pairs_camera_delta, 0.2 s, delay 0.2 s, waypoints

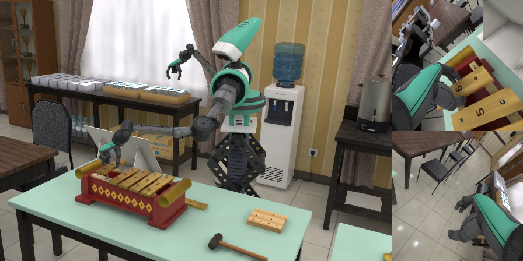R -148 -351 2404, -4 95 30, -93 -15 35, 54, tips 15 12 125, 24 81 125, 7 81 126, -10 40 66, -21 39 59. L -389 157 1670, -2 95 30, 90 15 -42, 38, tips 15 -20 124, 24 -73 125, 6 -73 125, -11 -43 55, -22 -42 51. Base. Camera 867, 4 -95 -30

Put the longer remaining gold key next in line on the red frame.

R: position x=+2 y=-1 z=+0 rotation rx=-0.1 ry=+0.0 rz=+0.1 grip=-1 thumb thumb_x=+0 thumb_y=+0 thumb_z=+0 index index_x=+0 index_y=+0 index_z=+0 middle middle_x=+0 middle_y=+1 middle_z=+0 ring ring_x=+0 ring_y=+1 ring_z=-1 little little_x=+0 little_y=+0 little_z=+0 | L: position x=+0 y=+1 z=+2 rotation rx=+0.0 ry=-0.2 rz=+0.5 grip=-14 thumb thumb_x=+4 thumb_y=-37 thumb_z=-13 index index_x=-2 index_y=+21 index_z=-6 middle middle_x=-1 middle_y=+19 middle_z=-7 ring ring_x=+0 ring_y=+1 ring_z=+0 little little_x=+0 little_y=+0 little_z=+0 | base forward=+0 left=+0 turn_left=+0.0
